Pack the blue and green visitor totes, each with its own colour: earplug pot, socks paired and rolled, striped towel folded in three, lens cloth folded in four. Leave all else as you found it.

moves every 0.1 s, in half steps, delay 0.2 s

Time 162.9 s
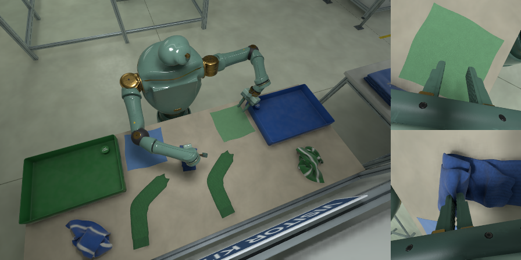C563 R495759342489589544522545413005e434712346 L580738411465590476443500582035e598697497

R502504491504500501500
R501502496
hold
hold
hold
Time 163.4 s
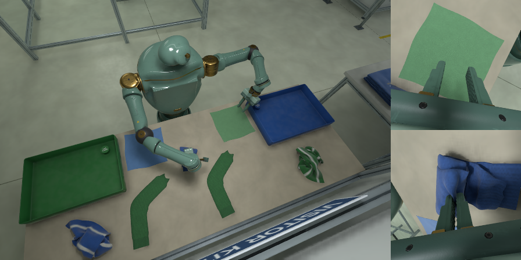C563 R496761339488587548521549416005e439712348 L580738411465590476443500582035e598697497

R499502494500500500490
R501504488498500499500
R505508481494500498500
R506508479491500498500
R506510479491500498500
R506512479492500497500
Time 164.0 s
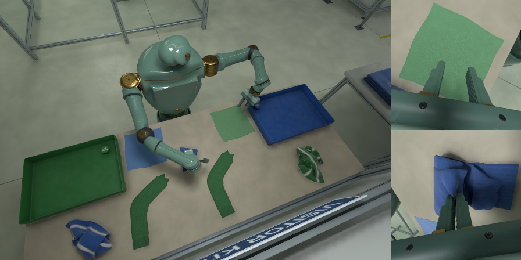C563 R497762337488588546521548415005e441712348 L580738411465590476443500582035e598697497

R503516482494500498500
R502516484494500498509
R503512490496500499500
R502508491496500499515
R501506496497500500506
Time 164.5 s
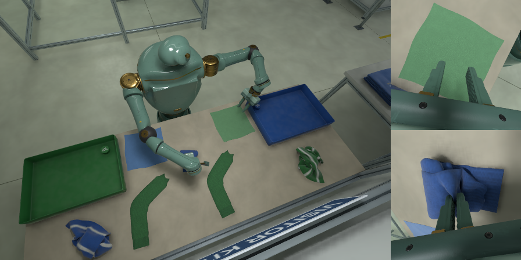C563 R498765331490591541522542412006e444713350 L580738411465590476443500582035e598697497

hold
hold
R499498502500500500506
hold
hold
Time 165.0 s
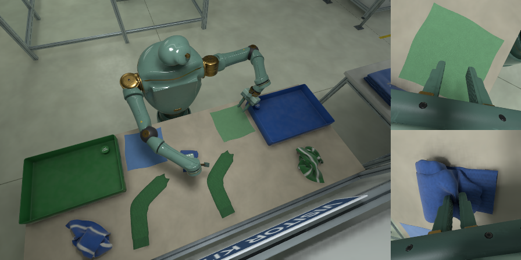C563 R498767330490591539522541411012e445714350 L580738411465590476443500582035e598697497

hold
R500498500
R501496498498500499500
R501494496494500498500
R502486491490500497500
R501480488485500496500
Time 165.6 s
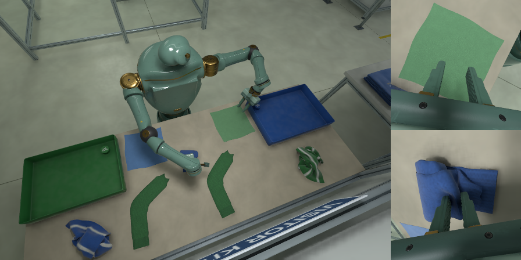C563 R498766330490591539522540411018e445714350 L580738411465590476443500582035e598697497

R503476487482500497500
R503474490481500495512e476498489
R498468499476500495500e465500486
R496464512475500493513
R494458521473500492500
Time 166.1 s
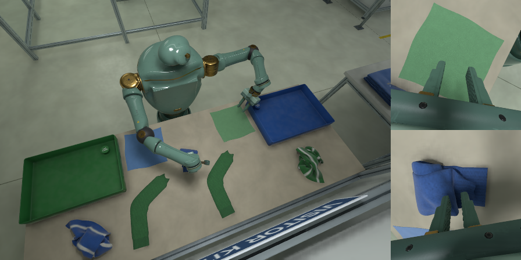C563 R499761327493596527523528407030e440712348 L580738411465590476443500582035e598697497

R493458525475500493508
R493464522478500496500
R495472516484500498500
R498484509491500498500
R499494504
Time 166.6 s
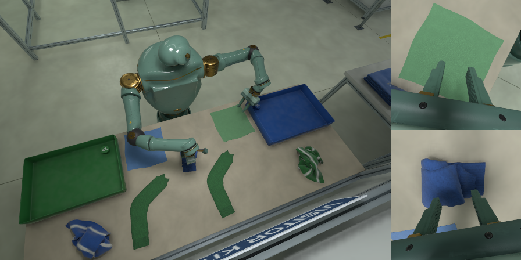C563 R498752332499600504524504403050e429710344 L580738411465590476443500582035e598697497

hold
hold
hold
R496504512496502499500
R492510524491506498500
R486516537485508496500
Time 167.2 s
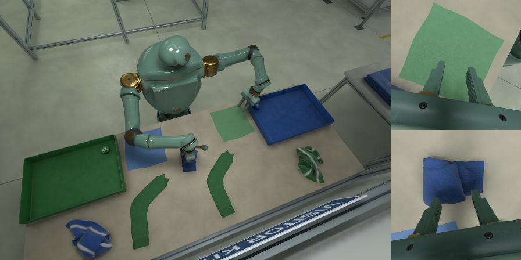C563 R498750333500600500524500403050e427708344 L580738411465590476443500582035e598697497

R485520546481510498504
R483524552480512497500
R483524552480512497497
R483526548480510497500
R487526540480508497500e500514503
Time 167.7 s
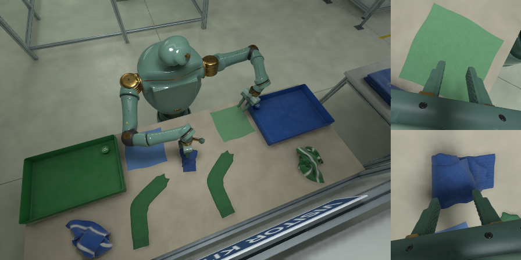C563 R494754343502599486517486402054e422710343 L580738411465590476443500582035e598697497

R493528525484506498507
R497530510486502499500
R499532502486500499500
R500532497486500499500
R500528497490500500500
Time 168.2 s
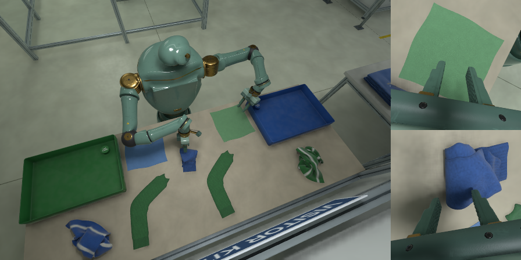C563 R492762351503595470510470405051e422714344 L580738411465590476443500582035e598697497

R500522497496500499500
R500518497
R498516499
R500512500
R500508500
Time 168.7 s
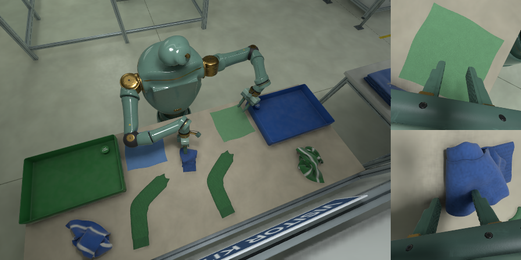C563 R492769350504593463509463408052e422719345 L580738411465590476443500582035e598697497

R500504500
hold
hold
R500502497500500500495
R500502497502500501500
R500502497503500500495
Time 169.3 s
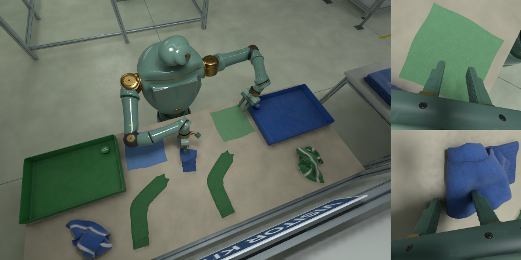C563 R492770350504593463509463408051e422720346 L580738411465590476443500582035e598697497

R500500497503500500500
R500500497503500500495
R501500498504500501500
R501502498504500501495
hold
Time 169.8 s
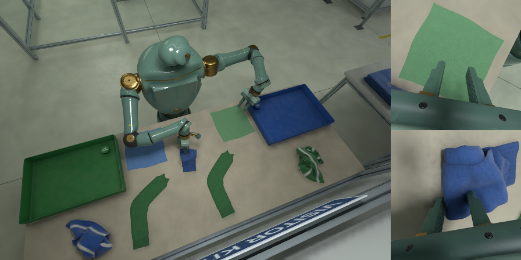C563 R492771349504594465509465407037e421720346 L580738411465590476443500582035e598697497

R498502499503500500495
R500502497504500501500
R500502497504500501495
R501502498
R500502500502500501495
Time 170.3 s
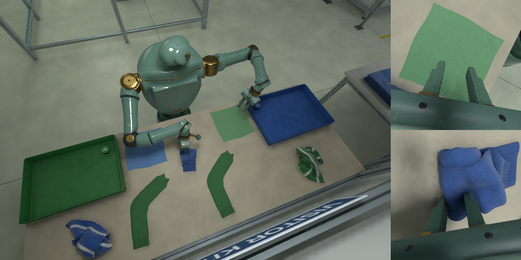C563 R492771348503595468509468406027e421720346 L580738411465590476443500582035e598697497

hold
R500504500502500501495
hold
R498506499500500500495
hold
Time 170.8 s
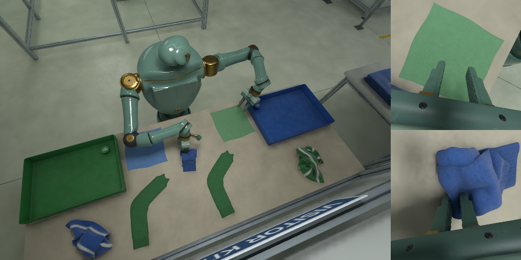C563 R492771348503595469510469405015e421720346 L580738411465590476443500582035e598697497

R498506499500500500496
hold
R499506502
R499506502502500501497
hold
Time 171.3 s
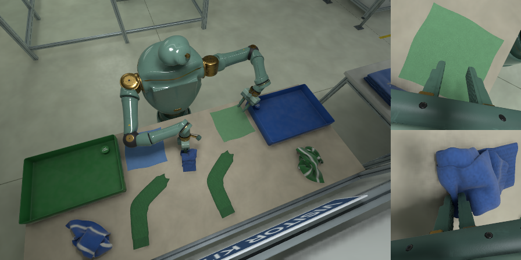C563 R492770348503595468510468406009e421720346 L580738411465590476443500582035e598697497

hold
hold
R498504506507500500500
R497498510512500501500
R495492516516500502500
R495488524519500502500
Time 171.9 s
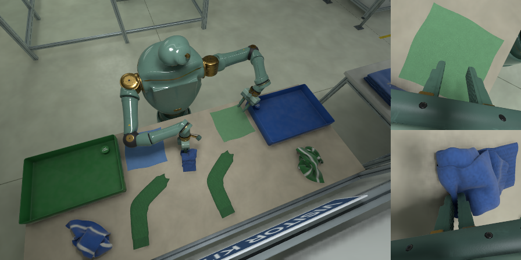C563 R492770348503595470510469405008e421720346 L580738411465590476443500582035e598697497

R493484525522498501500
R493480522522498501500
R496474512519498502500
R500470503518498503500
R501470496518496503500e502488497
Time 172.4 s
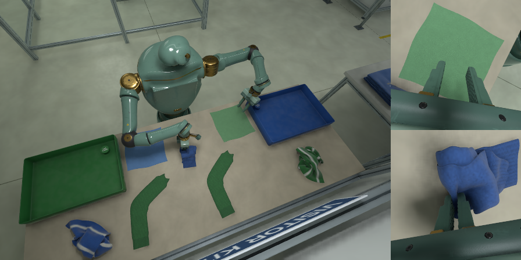C563 R491767353502599485511485402008e420717345 L580738411465590476443500582035e598697497

R502472491516496502500
R501476488517496501500
R505478484519496502500
R505482481518496503500
R505484476518496503500
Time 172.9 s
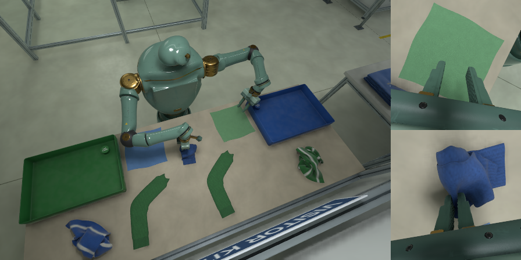C563 R491760352500600501514501401008e420713344 L580738411465590476443500582035e598697497

R505486476519498502500
R505486476519498502497
R505490476516496502500
R507494475514496501500
R507500475513498503500
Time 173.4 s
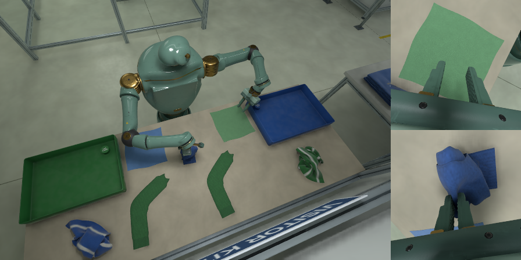C563 R493756346497598518516518403007e423711344 L580738411465590476443500582035e598697497

R506502472513498503500
R506504472513498503500
R505504474513498503500
R505506476513498503500
R505508476512498501500
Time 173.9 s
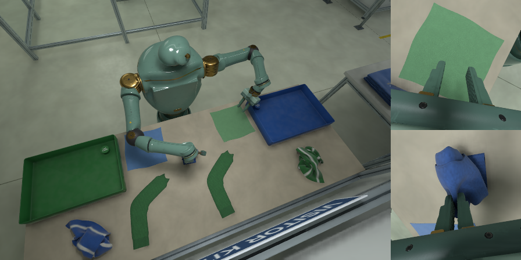C563 R495756339494595530518531407007e429710344 L580738411465590476443500582035e598697497

R505512476507498500500
R505514476
R506514479502500501500
R505514481502500501500
R503510487503500500500
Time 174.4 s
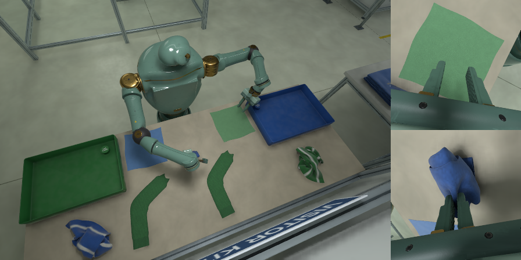C563 R496758332492592538519539410007e437710346 L580738411465590476443500582035e598697497

R500508490
hold
hold
hold
hold
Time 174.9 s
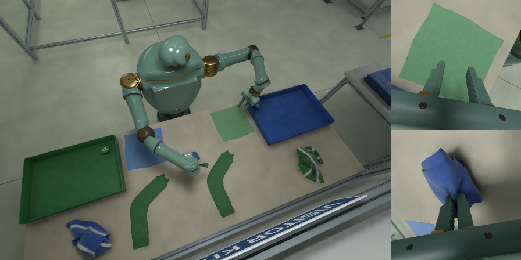C563 R497761329492591540519541411007e442710348 L580738411465590476443500582035e598697497

R500504497497500500500
R502510494496500499500
R505514491493500500500
R501514488491500498503
R500510493
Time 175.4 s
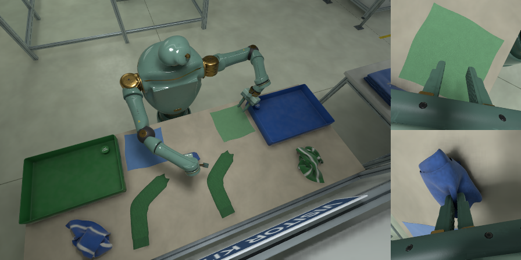C563 R497763328492592537519538410007e442711348 L580738411465590476443500582035e598697497

R500506497496500499509
hold
hold
hold
R498496499
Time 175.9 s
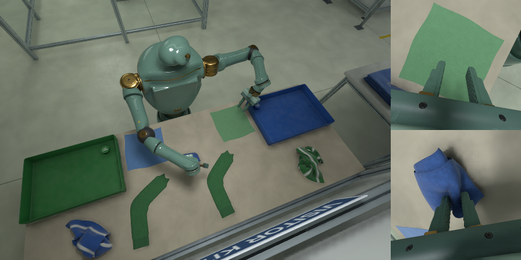C563 R498765327493594533519534408019e441712348 L580738411465590476443500582035e598697497

R500488497496500499500
R501480496491500498500
R502476494490500497500
R501472496487500497507
R500468500482500497500
R497464510478500496512
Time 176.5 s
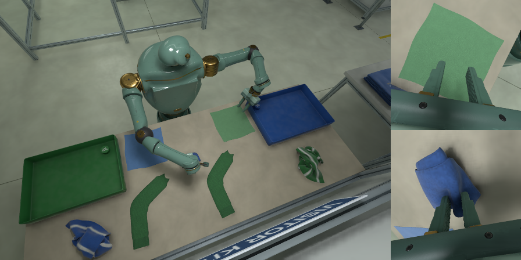C563 R498761325494596528520528406019e440711347 L580738411465590476443500582035e598697497

R493462520476500495500
R492460527474500495506
R492464527475500496500
R494472521481500495500
R497484510490500497500
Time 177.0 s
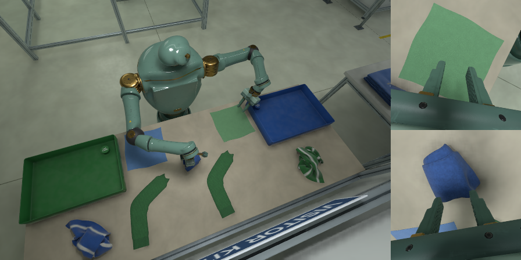C563 R497751329498600506521507402045e429707344 L580738411465590476443500582035e598697497

R499494504
R499498502
hold
R497500500e499508502 L498498499500500500506
R486500495500504500500 L490500493501502498500
R474500488500510500503 L482502481504504495508
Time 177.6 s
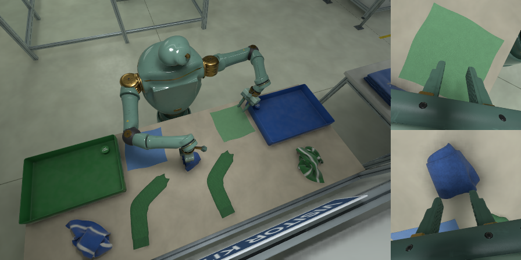C563 R496748331500600500521500402045e426704343 L580738411465590476443500582035e598697497

R451498475500520500500 L467504464505506491500
R434498464500526500495 L454504452506510489511
R420498459500530500500 L444504442507512488500
R416500458500532500493 L442506438508512486512
R413500456502534501500 L440506434507512485500
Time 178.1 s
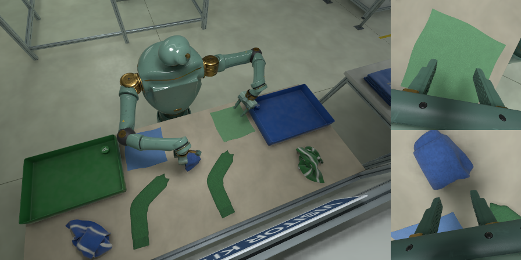C563 R487748326500600500508500400048e417705342 L574739404469593480446500584061e602696487

R414500457502534501500 L440506434507512485509
R425500460500532500500e445504509 L439506435508512486500e498484378
R436502466500528500500 L436508436507510488504e489480380
R451506472500524500500 L434510434503508490500
R466508479499522502500 L433512433502504491505
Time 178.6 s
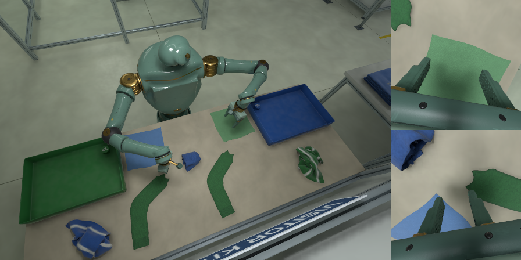C563 R466749315500600500479500402041e400704343 L559741387479597490456500590082e606693456

R476510482499520502500 L432512435502504491500
R478510483500518500503 L430512434503504492504
R478512483500518500500 L430512434503504492500
R478510483500520500495 L430512434502504491504
R478510483500520500500 L432510435502504491500
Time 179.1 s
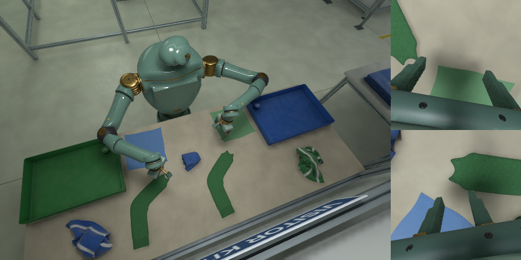C563 R457751309500600500460500408044e394705345 L541744370488599495461500592095e597690426

R478510483500518500500 L432510435500504493505
R478510483500518500500 L430512434500502493500
R479510484500518500500 L432512435502502494504
R481510485500518500500 L433514436502504494500
R484512485499516502500 L437516441502504494500
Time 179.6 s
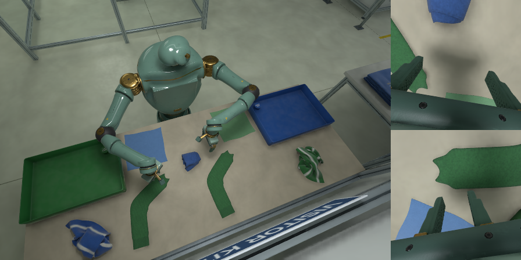C563 R451754304500600500445500416039e392706345 L523748352495600498464500593104e579689403

R490512487499512502500 L444522452501502496500
R499512492500508500500 L452526461
R505512494 L462528468
R508512493498504499500 L467526474497500500500
R506510495 L476520482
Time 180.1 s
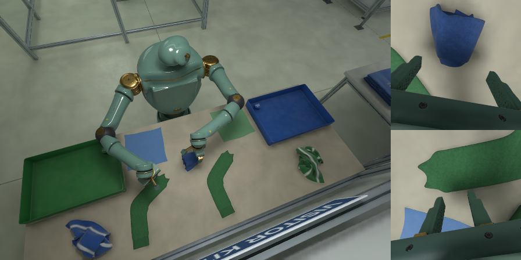C563 R448757301500600500435500424039e392707346 L507753338500600501466499594108e558692390

R504506498 L483514489
R503502500500500500500
L498500499
hold
R499498502
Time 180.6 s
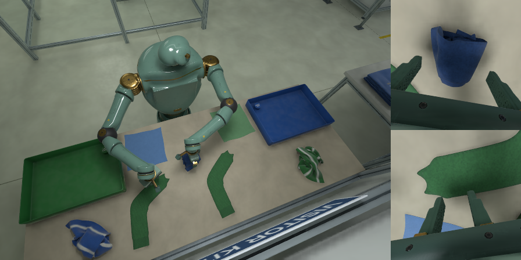C563 R449760299500600500434500425039e394708345 L501758334500600500466500594108e551696387

hold
hold
L502498501
hold
L502498501
L502500501
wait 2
L500506503
L500514503
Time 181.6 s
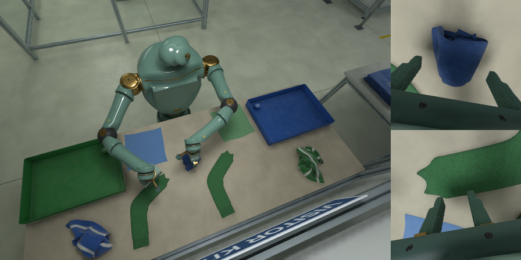C563 R449760299500600500434500425039e394708345 L502757334500600500466500594108e551696387

L499526504
L499534504
L499538504
L499534504
L499530504
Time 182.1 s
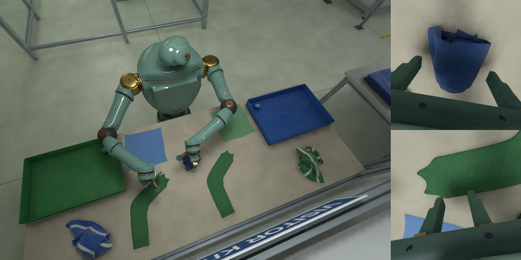C563 R449760299500600500434500425039e394708345 L502764334500600500466500594108e551699387

L500526503
L502524501
L500522500
L500518500
L499512502
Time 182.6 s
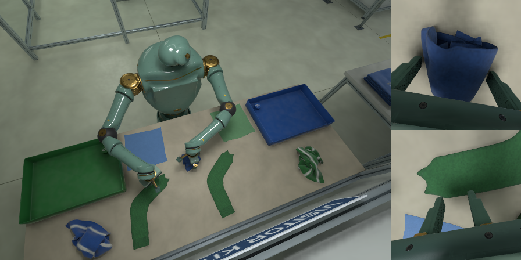C563 R449760299500600500434500425039e394708345 L502771335500600500466500594108e551704388

L499506502
hold
hold
L502498501
hold
L500498500501500498497
